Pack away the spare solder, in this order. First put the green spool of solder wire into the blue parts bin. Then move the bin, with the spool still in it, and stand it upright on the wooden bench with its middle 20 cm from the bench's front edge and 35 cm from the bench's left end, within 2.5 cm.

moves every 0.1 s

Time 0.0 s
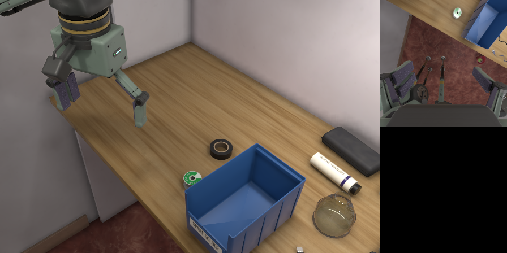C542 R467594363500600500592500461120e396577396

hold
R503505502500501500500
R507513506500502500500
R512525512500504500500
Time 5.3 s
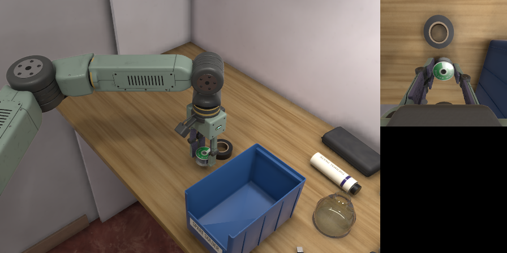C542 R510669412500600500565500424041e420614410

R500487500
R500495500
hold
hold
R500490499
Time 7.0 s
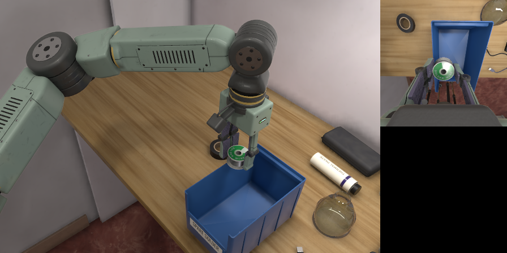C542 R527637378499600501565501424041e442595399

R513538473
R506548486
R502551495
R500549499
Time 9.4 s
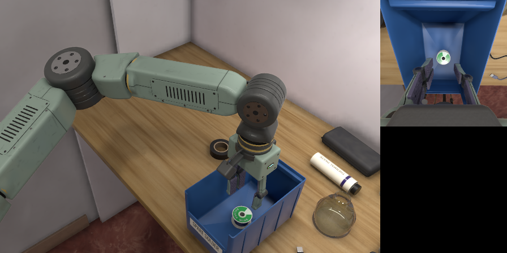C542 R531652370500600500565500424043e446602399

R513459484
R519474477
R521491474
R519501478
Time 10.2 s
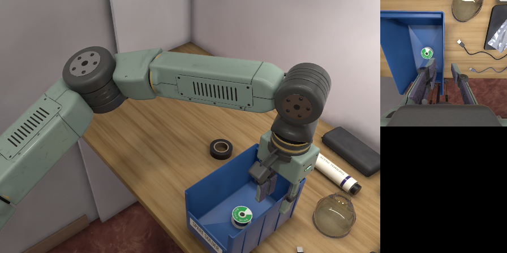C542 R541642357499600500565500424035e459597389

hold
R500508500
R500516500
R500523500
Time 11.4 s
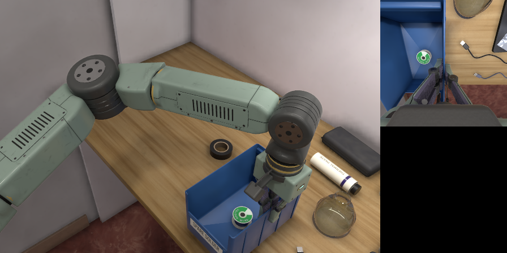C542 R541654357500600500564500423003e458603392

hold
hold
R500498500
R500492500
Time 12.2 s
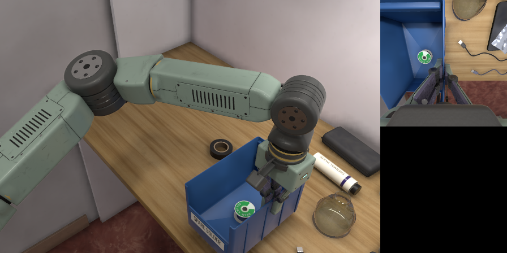C542 R541646358500600500564500423002e458599390

R500483500
R500492500
hold
hold
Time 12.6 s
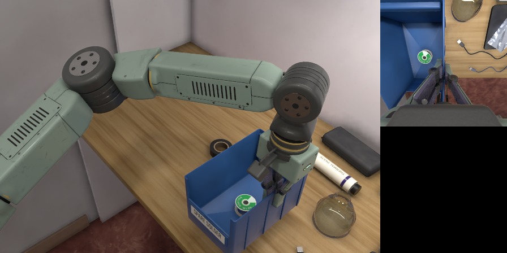C542 R541641358500600500564500423002e459597389

R495499509
R488499520
R480499533
R475500541
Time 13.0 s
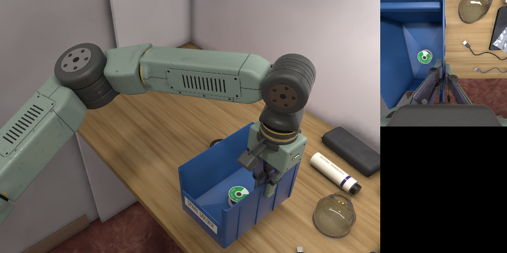C542 R537641365500600500564500423002e453597394

R472500546
R471500548
R472499547
R472499547
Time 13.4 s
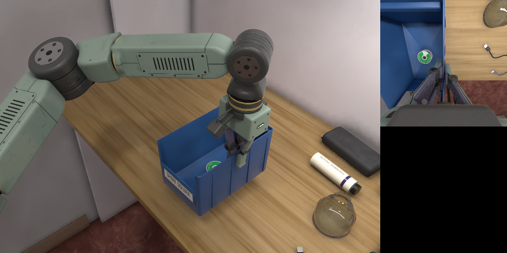C542 R526642382500600500564500423002e438599402

R471499548
R471500548
R471499548
R472499547
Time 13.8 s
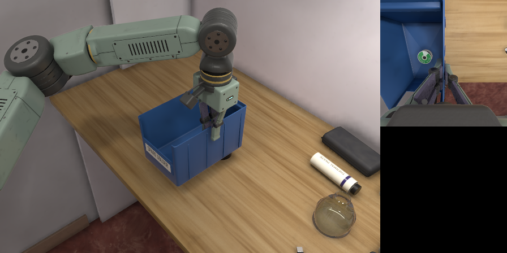C542 R512641405500600500564500423002e424601406

R472499547
R472500547
R472501546
R474504543
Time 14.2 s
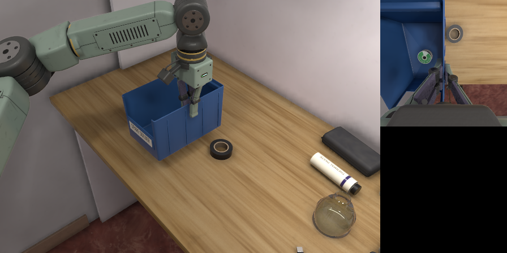C542 R500642425500600500564500423002e414603408

R478509537
R482515531
R489520519
R494523510
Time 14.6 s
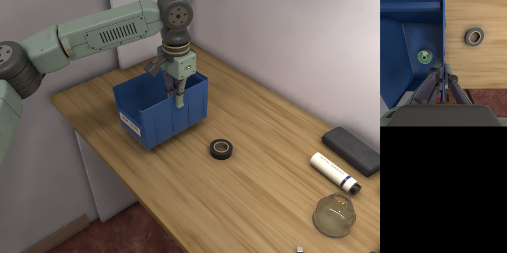C542 R493648438500600500564500423002e409606409

R498520503
R500514500
R500507499
hold
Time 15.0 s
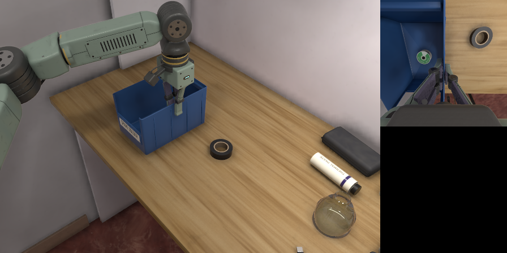C542 R492654438499600501564501423002e408609410

hold
hold
R500500500499500499524
hold
hold
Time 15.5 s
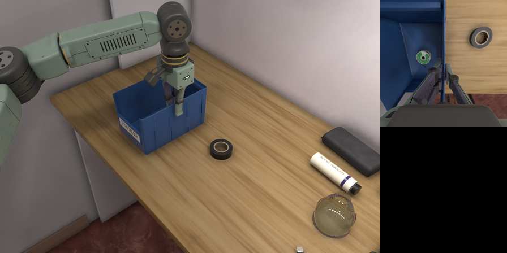C542 R492654438500600500564500423005e408609410

R500498500
R498491499
R496483497
R494471495
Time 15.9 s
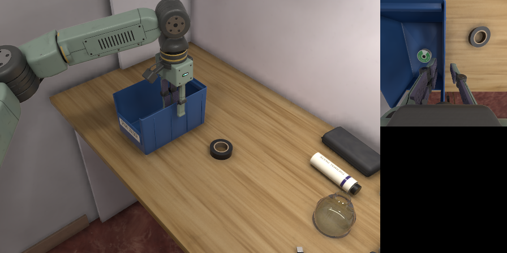C542 R492652438500600500564500423030e407608410

R493461493
R492459493
R493463494
R495474496
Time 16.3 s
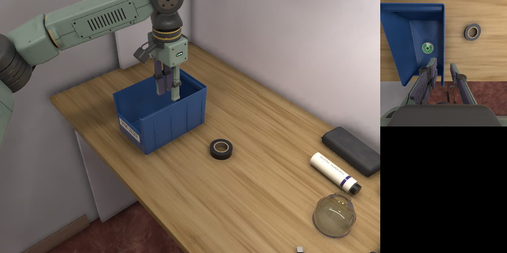C542 R488635435500600500564500423030e406600408

R497481497
R498491498
hold
R500500500
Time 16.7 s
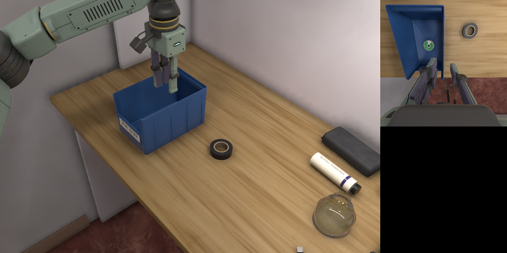C542 R487630434500600500564500423030e406597407

hold
hold
hold
hold
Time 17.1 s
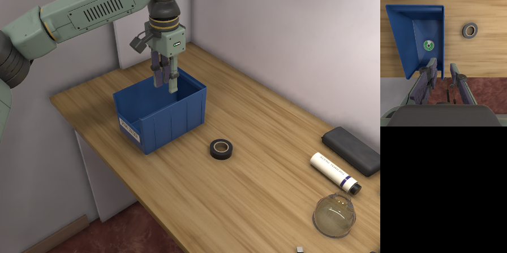C542 R487630434500600500564500423030e406597407

hold
hold
hold
hold
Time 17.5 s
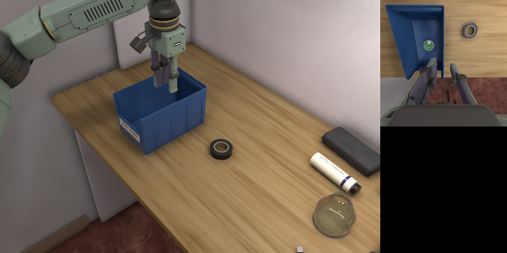C542 R487630434500600500564500423030e406597407

done
